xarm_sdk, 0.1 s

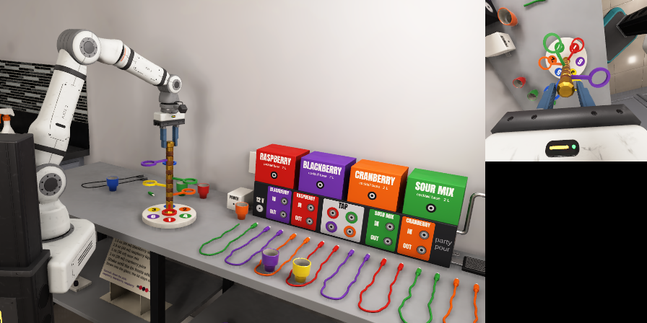R 445 -318 1162, 0 0 -100, -71 70 -1, 41. Base. Camera -1110 -522 1518, 97 -5 -26, -4 -100 5
arm.set_servo_cartesian([444.5, -318.0, 1161.6, -179.7, 0.1, -134.6])
arm.set_gripper_position(315)
base.move(0.0, 0.0, 0.0)

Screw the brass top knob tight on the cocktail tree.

arm.set_servo_cartesian([443.7, -317.6, 1161.4, -179.7, 0.1, -105.6])
